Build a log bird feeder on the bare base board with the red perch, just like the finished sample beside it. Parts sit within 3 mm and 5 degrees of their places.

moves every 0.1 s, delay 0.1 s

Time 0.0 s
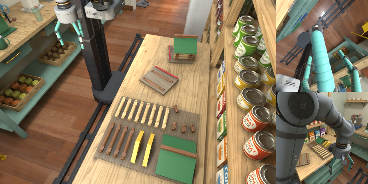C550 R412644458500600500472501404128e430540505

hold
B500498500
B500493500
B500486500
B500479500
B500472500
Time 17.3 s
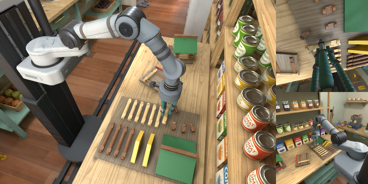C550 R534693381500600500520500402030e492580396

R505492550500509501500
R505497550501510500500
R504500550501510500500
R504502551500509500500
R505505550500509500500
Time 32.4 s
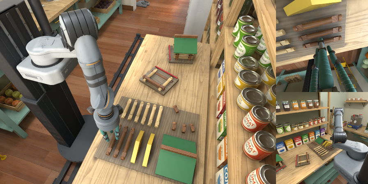C550 R467698345500600500524501403038e458568362

R500509500
R500506500
hold
hold
R500500500500499500484
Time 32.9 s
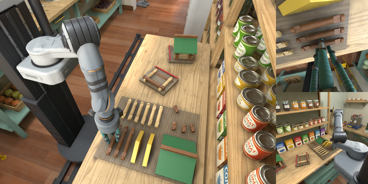C550 R467702345500600500523501403038e459572360

hold
hold
hold
hold
hold
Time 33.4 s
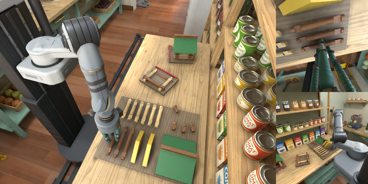C550 R467702345500600500524501403030e459572360

R500498500
R501491502
R503482505500499500500
R510478516500495500500
R518477528500491500500
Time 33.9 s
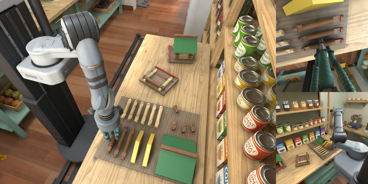C550 R468698346500600500525500403030e458568362

R524481538500489500500
R528485543501487500500
R529489545501486500500
R529491545501486500500
R529492545500486500500
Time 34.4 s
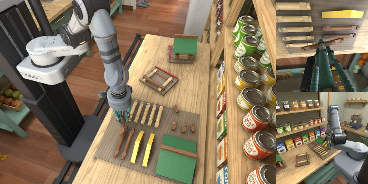C550 R481688367500600500545500411030e466559382

R529494545500486500500
R529495545501486500500
R529496545501486499500
R530497545501486499500
R530498546501486499500
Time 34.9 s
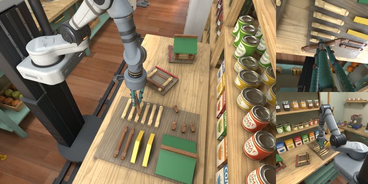C550 R496685392499600500568501426030e474558403

R529499546500486500500
R529499545500486500500
R529500546501486499500e509511533
R529501545501486499500
R529503546500486499500
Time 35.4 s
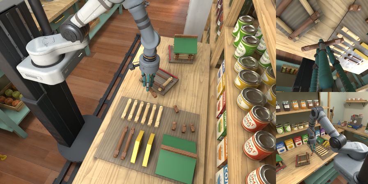C550 R512684417499600500585501447030e480561422

R530504545500486499500
R530506545501486499500
R528508543501487499500
R525511539501488499500
R521513531501490499500
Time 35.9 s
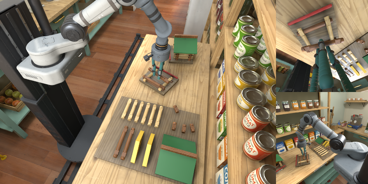C550 R528687443499600500596501472030e487571438

R515514520501494499500
R508513510501497499500
R503507503
R501502500
R500500500500500500500
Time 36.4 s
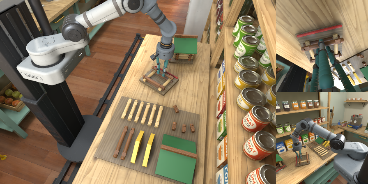C550 R535694453500600500598500482030e492580444

hold
hold
R500503499
R499506499
R499508500
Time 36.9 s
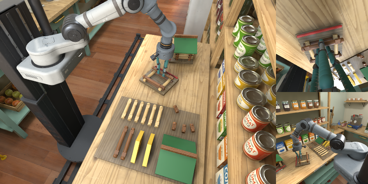C550 R535694453500600500598501482030e492581444

R500509500
hold
R500501500
hold
hold
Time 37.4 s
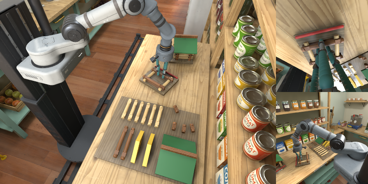C550 R535697453500600500598501482030e493583444

R500501500500500500510
R500501500500500500508
hold
hold
R500495500
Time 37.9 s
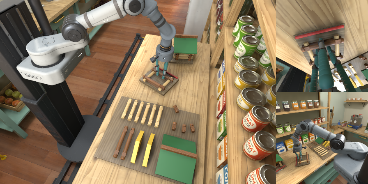C550 R535698453500600500598501482038e493583444

R500486499
R499480492500504500500
R497478480500509500500
R496481469500513501500
R495486464500515501500
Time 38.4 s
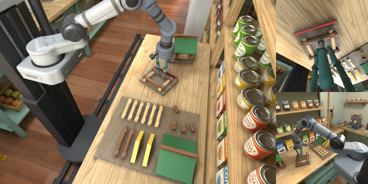C550 R534689447500600501596500473038e490577441

R494492462500516500500
R494496461500517500500
R496498471500513501500
R498499487500506501500
R500500498
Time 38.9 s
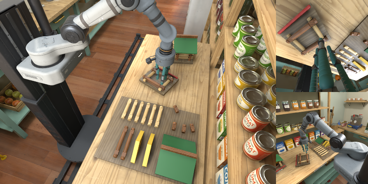C550 R531685429499600501586501449038e489571429

R500500501499500500500
hold
hold
R498500483500507500500
R496500467500515500500
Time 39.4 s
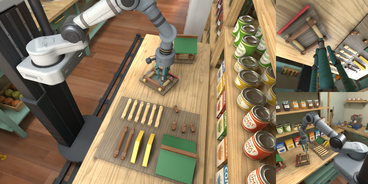C550 R531685428500600500585501447038e489571429

R495501460500517500500e498500477
R495503461500517500500e497502478
R494504463500517500500e498503477
R494504462500517500500
R495505461500517500500
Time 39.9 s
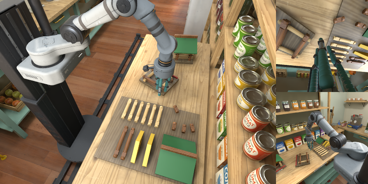C550 R529687407500600501563501422038e488571416

R495506461500516500500
R495508462499516501500
R495510463499517501500
R496511466500515500500
R496512470500512499500
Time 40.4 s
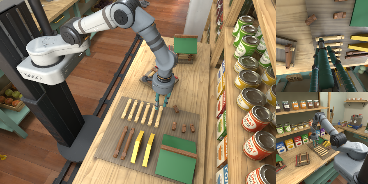C550 R526691386499600501536501407038e488574402

R497511479499509499500
R498510489499505500500
R500506496500502500500
hold
hold
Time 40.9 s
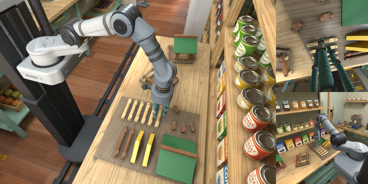C550 R525696378499600501524501403038e488579394

R500500500
R500501500
R500505500
R500510500
R500512500
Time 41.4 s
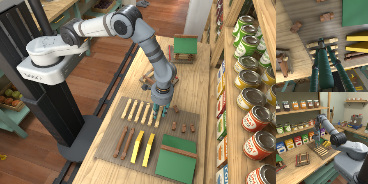C550 R525697378500600501524501403038e489580394

R500512501
R500509500
R500506500500500500484
R501503500
hold
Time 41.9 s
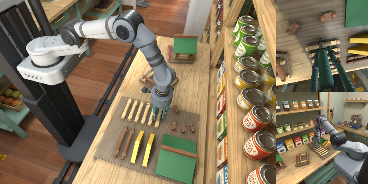C550 R525702378499600501524501403034e490583393

hold
hold
hold
R500498500
R500491500
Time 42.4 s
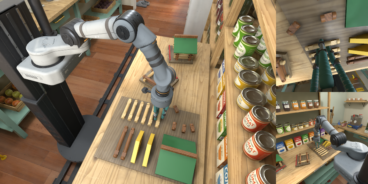C550 R525702378499600501524501403030e490584394

R500482503500501500500
R502475513500503500500
R505473525500505500500
R509476536500507501500
R511482543500509501500
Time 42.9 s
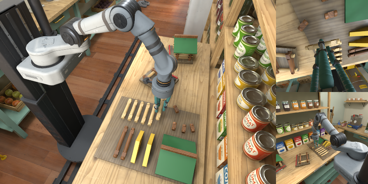C550 R527691386500600501518501402030e488576399

R512488546500510500500
R511492548500509500500
R512495548500509500500
R512498549500510500500
R512501548501510500500
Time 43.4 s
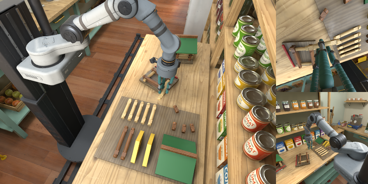C550 R533685412499600500500500400030e489573417

R512504548501510500500e503512531
R511507542500509500500e503515529
R509509535500507499500
R506511523501504499500
R504511513501502499500
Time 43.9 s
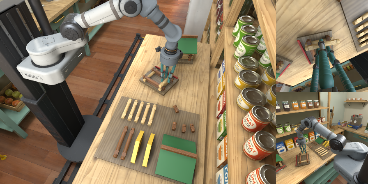C550 R538689435499600500484500401030e491579433

R501507505
hold
R500500500500500500500
hold
hold
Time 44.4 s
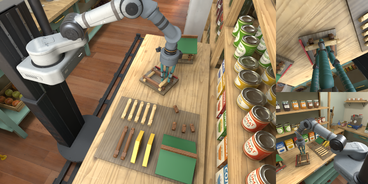C550 R539691437500600501482501402030e492582435

R500503499
R500506500
R500508500
R500509500
hold
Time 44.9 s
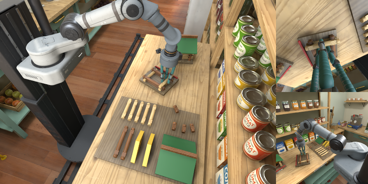C550 R539694437499600501483501402030e493584435

hold
R500501500
hold
R500501500500500500510
R500501500500500500508
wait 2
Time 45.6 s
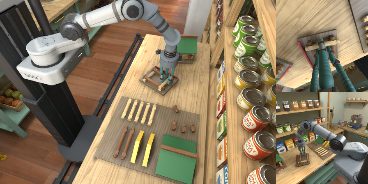C550 R539695437500600501483500402035e493585435

R500498500
R500491500
R499483497
R494477486500497500500
R489476473500494500500
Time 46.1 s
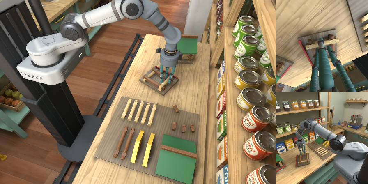C550 R539691436500600501483501402038e492582435

R485483462500492500500
R482492456500491501500
R481499454500491501500
R481502454500490501500
R481505454499490501500
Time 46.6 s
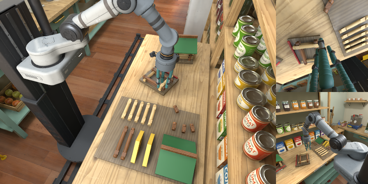C550 R531684416500600501498501400038e487571422

R481508454499490500500
R481511455500491500500
R482513456500491500500e496505469
R484515461500492501500e497509473
R487516470499493501500
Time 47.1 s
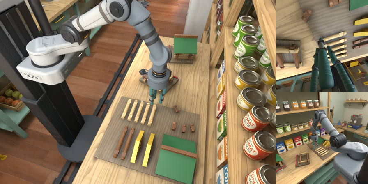C550 R520689390500600501517501401038e484570404

R492515479499495500500
R495513488
R498507495
hold
hold
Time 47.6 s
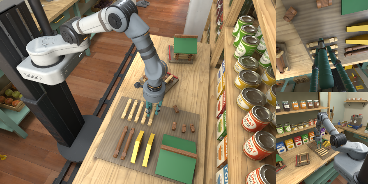C550 R516696380500600501524501403038e485575396

hold
hold
R500505500500499500500
R500510501
R500512500
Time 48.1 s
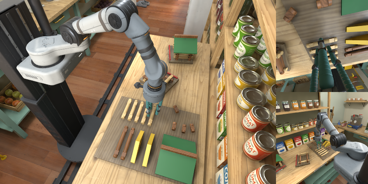C550 R516697380500600500524501403038e485575396

R500512500
R500509500
R500506500500500500484
hold
R500501500
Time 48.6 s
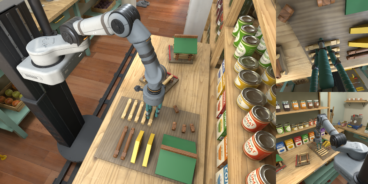C550 R516702381499600500524501403037e487579395

hold
hold
hold
R500499500
R500491501
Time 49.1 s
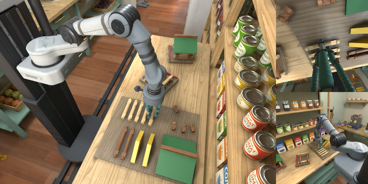C550 R516702380500600500524501403030e487579395

R500481504500501500500
R500474515500503500500
R500472529500505500500
R500475541500506500500
R500480548500507501500
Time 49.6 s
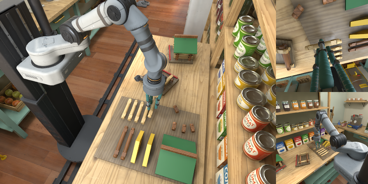C550 R516690389500600500519500402030e483571402

R500485551500508501500
R501489552500508500500
R500492553501508500500
R500494553501508500500
R501497553501509500500
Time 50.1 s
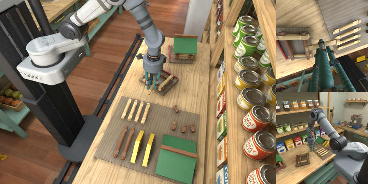C550 R516683418500600500504500400030e480564423

R501499554501509500500
R501503554500508500500
R500506551500508500500
R500511545501507500500
R501514537501506500500e500515525
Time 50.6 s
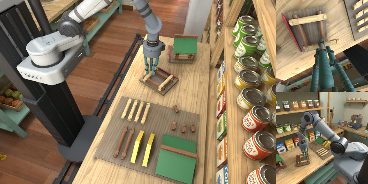C550 R516685447499600500487500401030e478565442

R501515523
R500514511500502499500
R500508503
R500502500
R500500500
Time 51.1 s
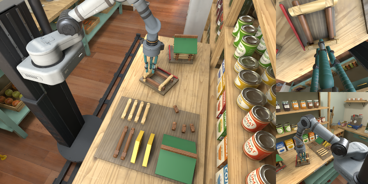C550 R516691456500600500482500402030e479571451

hold
hold
R500503499
R500507499
R500509500
R500508501
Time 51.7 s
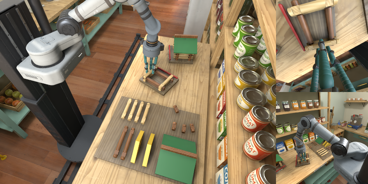C550 R516693456500600500482500402030e480573451

R500505500
hold
hold
R500501500501500501510
R500501500501500501508
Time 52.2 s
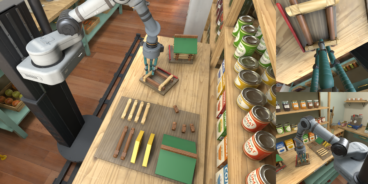C550 R516695456500600500482500402030e480574451

hold
hold
R500495500
R500486498
R504480490500502500500
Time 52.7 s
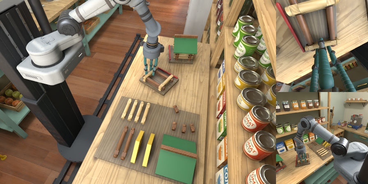C550 R516694456499600501482501402038e480574450

R511477478500506500500
R518481466500510500497
R521488458500512500500
R523494454500513500500
R524498453500513500500
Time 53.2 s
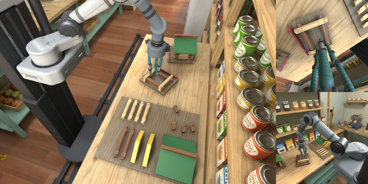C550 R523684442500600501469501405035e481569440

R524501453499513500500
R524504453499513500500
R524506453500513500500
R524507453500513500500
R523509454500513499500
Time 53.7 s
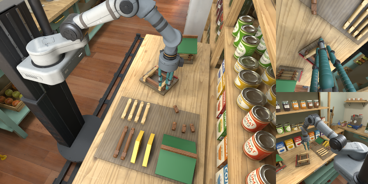C550 R537685416499600501446500416035e490576422

R523511455500513499500
R522513457500512499500
R519514463500510499500
R515514472499508499500
R510513483499505499500
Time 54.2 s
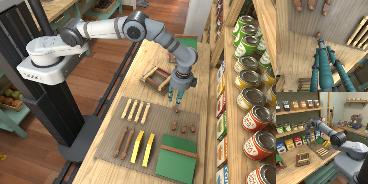C550 R548691392499600501428500430035e498592404

R505509493500502499500
R502504498
hold
hold
hold
